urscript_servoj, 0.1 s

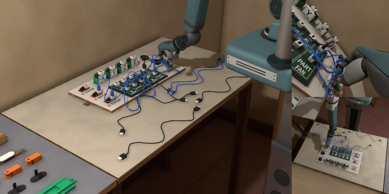R joints 4 67 103 -42 -15, 652 -32 57, 27 -18 -95, 96 15 25, 2, tips 15 34 124, 16 57 126, 7 45 64. Torso joints 836. Base. Camera -654 1175 867, 67 -56 -49, -64 -76 -1
servoj([0.0635, 1.1608, 1.7933, -0.7329, -0.2702])
rq_move(251)
set_thumb([0.015, 0.034, 0.124])
set_index([0.016, 0.057, 0.126])
set_middle([0.007, 0.045, 0.064])
set_torso([0.836])
set_base([0.000, 0.000, 0.0000])

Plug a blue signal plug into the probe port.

servoj([0.0640, 1.1596, 1.7931, -0.7301, -0.2705])
rq_move(255)
set_thumb([0.016, 0.042, 0.122])
set_index([0.017, 0.049, 0.124])
set_middle([0.007, 0.045, 0.065])
set_base([0.000, 0.000, -0.0004])
